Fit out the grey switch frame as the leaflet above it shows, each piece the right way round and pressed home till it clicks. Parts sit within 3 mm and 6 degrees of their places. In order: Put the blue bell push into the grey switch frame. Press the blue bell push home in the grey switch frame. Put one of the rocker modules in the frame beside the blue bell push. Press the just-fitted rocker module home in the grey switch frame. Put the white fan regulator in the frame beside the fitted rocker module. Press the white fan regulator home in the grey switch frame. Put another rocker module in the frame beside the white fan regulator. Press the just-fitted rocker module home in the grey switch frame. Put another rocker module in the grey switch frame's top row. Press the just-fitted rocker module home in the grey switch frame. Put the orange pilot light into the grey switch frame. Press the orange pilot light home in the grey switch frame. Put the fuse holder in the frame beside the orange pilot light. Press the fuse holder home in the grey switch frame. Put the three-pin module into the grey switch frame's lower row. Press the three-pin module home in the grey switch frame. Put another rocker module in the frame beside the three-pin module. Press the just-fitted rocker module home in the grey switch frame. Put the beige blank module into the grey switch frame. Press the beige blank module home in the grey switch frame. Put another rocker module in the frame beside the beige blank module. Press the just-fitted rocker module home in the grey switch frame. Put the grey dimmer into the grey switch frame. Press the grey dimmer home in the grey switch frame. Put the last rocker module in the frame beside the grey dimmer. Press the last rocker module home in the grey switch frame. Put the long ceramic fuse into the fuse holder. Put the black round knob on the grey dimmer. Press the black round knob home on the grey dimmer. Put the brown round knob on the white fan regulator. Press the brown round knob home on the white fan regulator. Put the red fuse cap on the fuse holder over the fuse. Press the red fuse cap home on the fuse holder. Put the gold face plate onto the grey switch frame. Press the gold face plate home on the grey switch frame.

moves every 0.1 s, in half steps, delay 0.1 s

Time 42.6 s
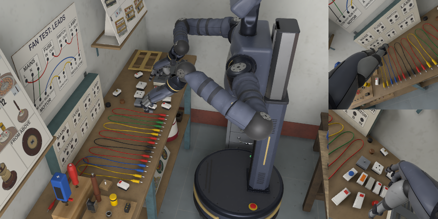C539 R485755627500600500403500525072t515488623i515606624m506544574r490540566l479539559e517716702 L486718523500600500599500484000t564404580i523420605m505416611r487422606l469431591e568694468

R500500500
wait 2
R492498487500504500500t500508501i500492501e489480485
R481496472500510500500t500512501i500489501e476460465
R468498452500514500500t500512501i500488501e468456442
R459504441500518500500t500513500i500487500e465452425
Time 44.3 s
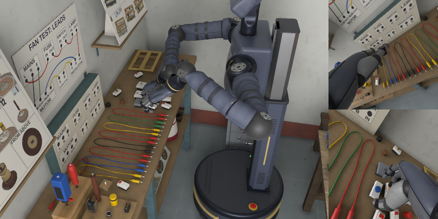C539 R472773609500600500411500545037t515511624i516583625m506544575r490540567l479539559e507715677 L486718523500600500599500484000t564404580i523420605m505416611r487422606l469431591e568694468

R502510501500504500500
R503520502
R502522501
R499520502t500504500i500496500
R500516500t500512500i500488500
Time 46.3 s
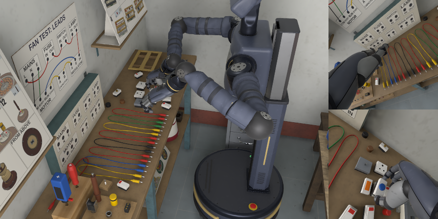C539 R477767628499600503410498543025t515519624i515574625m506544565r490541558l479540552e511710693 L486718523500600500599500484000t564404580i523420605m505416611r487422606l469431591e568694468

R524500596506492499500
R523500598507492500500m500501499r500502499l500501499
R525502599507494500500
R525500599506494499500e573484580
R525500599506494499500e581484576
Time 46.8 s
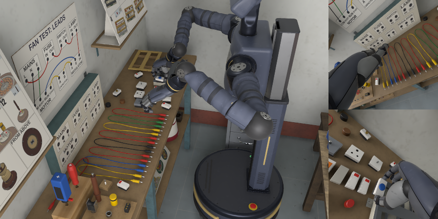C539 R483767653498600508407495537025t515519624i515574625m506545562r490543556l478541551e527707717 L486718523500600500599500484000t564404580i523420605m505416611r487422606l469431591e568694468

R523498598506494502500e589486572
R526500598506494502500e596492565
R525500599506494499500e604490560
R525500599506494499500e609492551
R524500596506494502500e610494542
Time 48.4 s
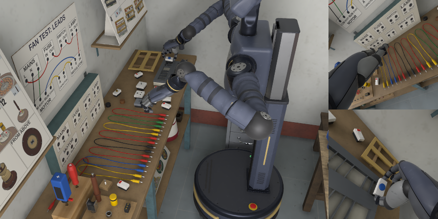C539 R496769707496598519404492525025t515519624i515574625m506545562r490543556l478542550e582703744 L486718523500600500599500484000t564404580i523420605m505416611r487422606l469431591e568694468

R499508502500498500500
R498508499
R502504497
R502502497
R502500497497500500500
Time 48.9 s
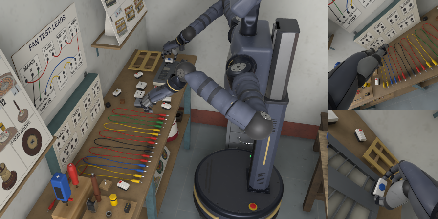C539 R496770707495598518403491523025t515519624i515574625m506545562r490543556l478542550e582703744 L486718523500600500599500484000t564404580i523420605m505416611r487422606l469431591e568694468

R501502498493500500500
R501504506485500497500
R500506510477500494500
R497508510476502495500
R497508510481502496500t500509499i502490499
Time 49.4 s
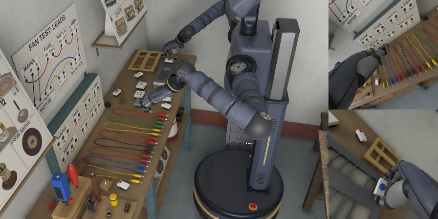C539 R496771707498600507403496524025t514519624i515574625m506545562r490543556l478542550e585703744 L486718523500600500599500484000t564404580i523420605m505416611r487422606l469431591e568694468

R499508504t500503500i501497500
R500506500t500499500i500501500
Rt500498500i499502500
R500500500502500501500t500497500i499503500
R500500500t500496500i500504500
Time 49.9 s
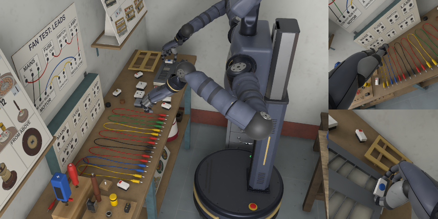C539 R496773708499600499403500525028t514518624i515576626m506545562r490543556l478542550e587703744 L486718523500600500599500484000t564404580i523420605m505416611r487422606l469431591e568694468

Rt500496500i500504500m500499505r500498504l500499503
Rm500499506r500499504
R500496500m500501507r500498507l501498506
R500488500500500497500t501499500m500500506l501499503
R503480500499500494500m500500505r500500504
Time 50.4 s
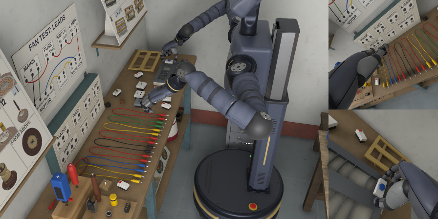C539 R496773708499600499403499525034t514513624i514580626m506544567r490542559l478540553e587703744 L486718523500600500599500484000t564404580i523420605m505416611r487422606l469431591e568694468

R510472497499500492500m500499504r500500502l500500502
R522474496498500486500r500500502
R538484495497502480500
R535498496497502483500r500500502l500500502
R517510497
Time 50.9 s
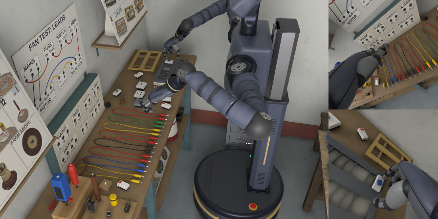C539 R501767707510599497404510525034t515513624i514581626m506544574r490541565l478539558e588702744 L486718523500600500599500484000t564404580i523420605m505416611r487422606l469431591e568694468

R503520500500500497500
R499526502l501500501
R503532502i501501500
Ri501503500
R506528502
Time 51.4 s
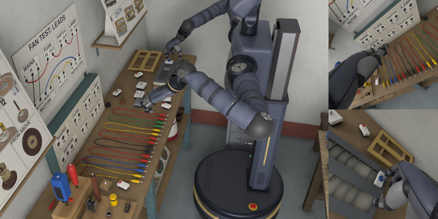C539 R503769707510599498404511525033t515513624i514577625m506544574r490541566l479539560e589703744 L486718522500600500599500484000t564404580i523420605m505416611r487422606l469431591e568694468

Ri501505501
hold
R507518500i502507502
R506504502
R501492496t500498500i502509502
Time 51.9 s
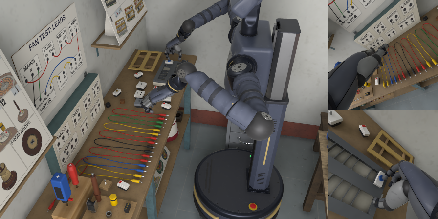C539 R503769707510599498404510525033t515513624i515578624m506544574r490541566l479539560e589703744 L486718522500600500599500484000t564404580i523420605m505416611r487422606l469431591e568694468

R493486485i501508501
R487484466500500500500i500503500
R479486443500500503500i499497499e444490499
R472492426502500504500i499496499e423488494
R465498415501500506500i499497499e407492485
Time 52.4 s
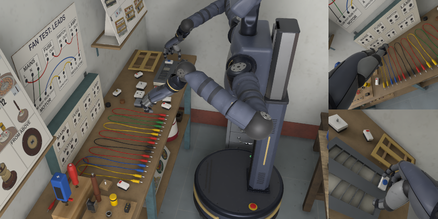C539 R501765699512599497404512525039t515511624i516586626m506544574r490541566l479539560e582702744 L486718523500600500599500484000t564404580i523420605m505416611r487422606l469431591e568694468

R463500411501500506500e399494479
R464500410501500506500e395496468
R467500409501500506500e398500464
R467502409501500506500e398500454
R466504411501500506500e401500446
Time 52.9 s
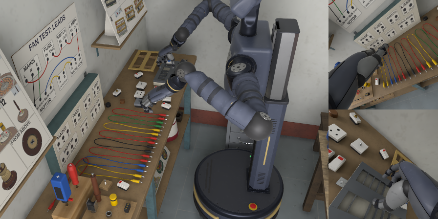C539 R492765678507600498404507526038t515511624i515583625m506544574r490541566l479539560e554700737 L486718523500600500599500484000t564404580i523420605m505416611r487422606l469431591e568694468

R466508411503500507500
R468514415503500507500
R472524426501500506500
R478528445
R488530469e472516470
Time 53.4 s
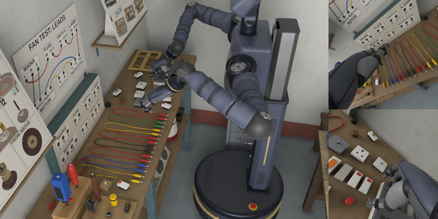C539 R481769651501600500403501526038t515511624i515583625m506544574r490541566l479539560e530703721 L486718523500600500599500484000t564404580i523420605m505416611r487422606l469431591e568694468

R497522488500500503500e488510486
R500510497e497502498
hold
R500500500
hold
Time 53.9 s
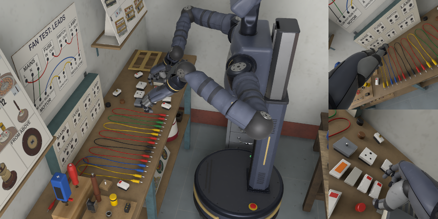C539 R479773647500600500403500526038t515511624i515583625m506544574r490541566l479539560e526706716 L486718523500600500599500484000t564404580i523420605m505416611r487422606l469431591e568694468

R502506501
R502514501498500499500
R502520501
R500522500
R500520500t500508500i500491500
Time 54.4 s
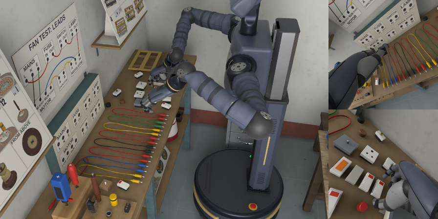C539 R480777647500600500403501526038t515511624i515583625m506544574r490541566l479539560e526707716 L486718523500600500599500484000t564404580i523420605m505416611r487422606l469431591e568694468

R500514500t500511500i500487500
R500508500t500511500
Rt500501500i500499500
Rt501505499i501495499m500500499r500500498l500500498
Rt501510498i501490498m500500497r500500497
Rt501511498i501489498l501500497
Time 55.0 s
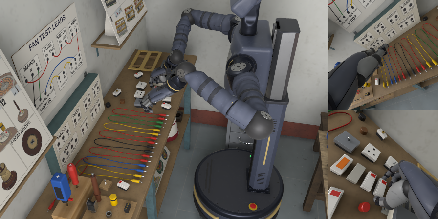C539 R480779647500600500403500526026t515518624i515574625m506544573r490541565l479539558e526709716 L486718523500600500599500484000t564404580i523420605m505416611r487422606l469431591e568694468

Rt500513498i501487498m500500497r500500497
R502492501m500500497r500500497l501500497
R500476503m500500497r500500497
R504458515502500501500t501513498m500500497r500500497l500500498
R510448534504500501500m500500497r500500497l500500498
R515452558506500502500e542464545
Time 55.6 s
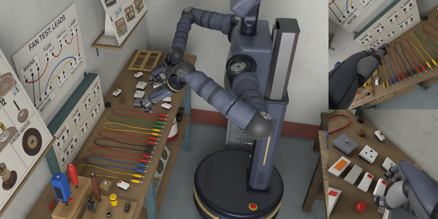C539 R480776648500600500403500526025t515518624i515573625m506544568r490540561l479539555e527707718 L486718523500600500599500484000t564404580i523420605m505416611r487422606l469431591e568694468

R522470582508500503500m500500497r500501497l500501498e561472556
R527488596509500501500e577484561
R527496599509500501500e584488558
R527500599510500503500m500501498r499501499l500501499
R526500598512498501500
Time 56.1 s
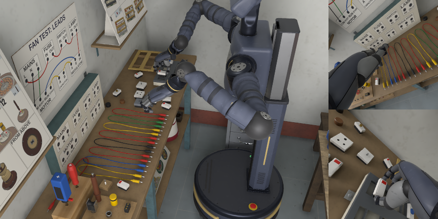C539 R485767668498600507403497526025t515518624i515573625m506544564r490541557l479540552e545700733 L486718523500600500599500484000t564404580i523420605m505416611r487422606l469431591e568694468

R525502595512498501500
R524504589509500501500r500501499l500501499
R521506574508500503500
R514508552506500502500
R509506529
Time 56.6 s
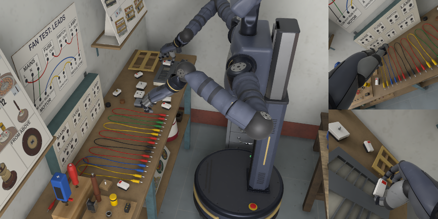C539 R493768696496599517403492524026t515518624i515573625m506545563r490542556l478542551e570702742 L486718523500600500599500484000t564404580i523420605m505416611r487422606l469431591e568694468

R502502511
hold
hold
hold
R500502503502500501500
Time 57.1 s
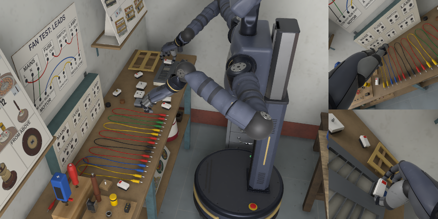C539 R494769700496598518403492524026t515518624i515573625m506545563r490543556l478542551e574702743 L486718523500600500599500484000t564404580i523420605m505416611r487422606l469431591e568694468

R501506506
R502508504
R502508501
R501504498
R501502496
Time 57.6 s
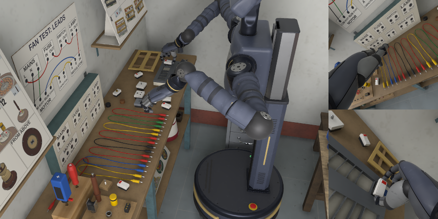C539 R494770701495598519403491524026t515518624i515573625m506545563r490543556l478542551e574703743 L486718523500600500599500484000t564404580i523420605m505416611r487422606l469431591e568694468

R502500497497502500500
R503502500493502500500
R499504504485500497500
R499506509477500494500
R497506510476500495500
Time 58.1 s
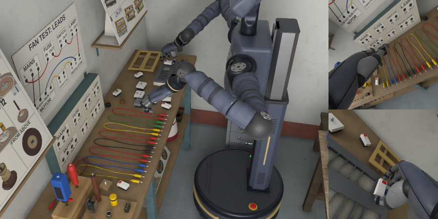C539 R494771701497599513404493525025t514519624i515574625m506545563r490543556l478542551e576703743 L486718523500600500599500484000t564404580i523420605m505416611r487422606l469431591e568694468

R497508510481500496500t502509499i501490499
R498508506t500503500i500497500
R500506500500500500500t499499500i500501500
Rt499498500i500502500
Rt499497500i500503500
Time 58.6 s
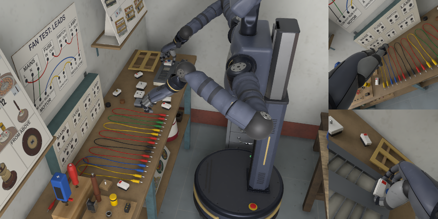C539 R494773702500600500403500526028t514517625i515575626m506545563r490543556l478542551e580703744 L486718523500600500599500484000t564404580i523420605m505416611r487422606l469431591e568694468

R500500500t500496500i500504500
Ri500504500m500499505r500500503l500498504
Ri500503500m500499506r500499504l500499503
R500496500t501499500m500500506r500498507l501498506
R500488500m500500506r500499504l500500503
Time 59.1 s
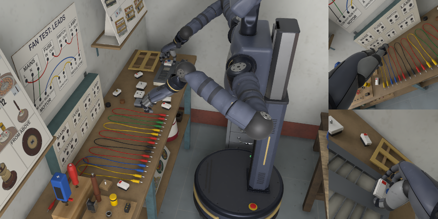C539 R494773702500600500403500526033t514513624i515580626m506544568r490542559l478541554e580703744 L486718523500600500599500484000t564404580i523420605m505416611r487422606l469431591e568694468

R503476500498500496500m500500505r500500504l500500503
R511468498497500490500m500500504r500500502l500500502
R522474496498500486500m500500502r500500502
R539488494496500482500r500500502
R536502494494500484500r500500502l501500501
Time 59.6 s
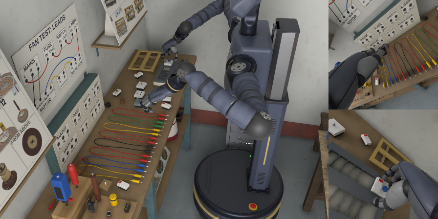C539 R498767701508600498404508526034t515513625i515580626m506544574r490541564l478540558e581702744 L486718523500600500599500484000t564404580i523420605m505416611r487422606l469431591e568694468

R518512498r500499501
R504522501500500497500r500499501l500499501e493496500
R499528502l500499501 Le503498500
R502532501
R506530502i501504501
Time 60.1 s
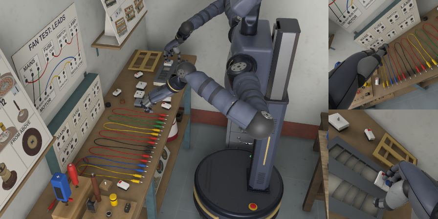C539 R501769701511599497404511526033t515513625i514578625m506544574r490540566l478539559e583701744 L486718523500600500599500483000t564404580i523420605m505416611r487422606l469431591e569693468

Ri501506501
hold
Ri501508501
R506520502
R506504502i501509501
R498492496t500498500i501511501e486488499 Le500500500
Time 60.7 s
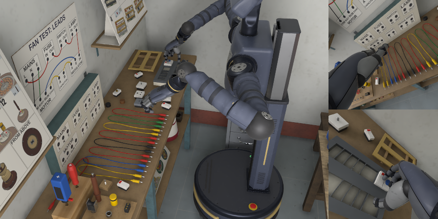C539 R501769701510599497404510526033t515513625i515578625m506544574r490540566l479539560e584702744 L486718522500600500599500484000t564404580i523420605m505416611r487422606l469431591e568694468

R485484487501502496500i501510501
R466482468502502501500i500505500
R447488447500504503500i499496500
R432494434502506504500
R424498428503506507500i499495500
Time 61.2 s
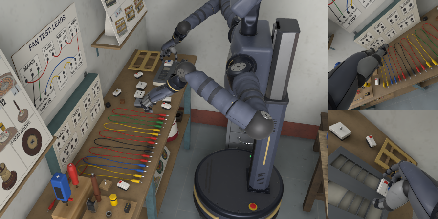C539 R495766694511599497405512528039t515511625i516588626m506544574r490540566l479539560e572699743 L486718523500600500599500484000t564404580i523420605m505416611r487422606l469431591e568694468

R421500425503504507500e385492454
R423500425503504507500e391490446
R423500425501506508500e398496439
R423504425501506508500e406502435
R427512427503504507500e416510432
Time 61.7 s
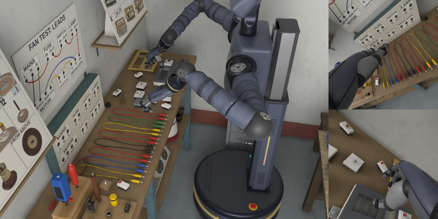C539 R475765675506600499406506532037t515511625i515583626m506544574r490540566l479539560e541697730 L486718523500600500599500484000t564404580i523420605m505416611r487422606l469431591e568694468

R430522433503504507500e428514433
R444528447501504506500
R468532469
R489526487500502503500
R497512498
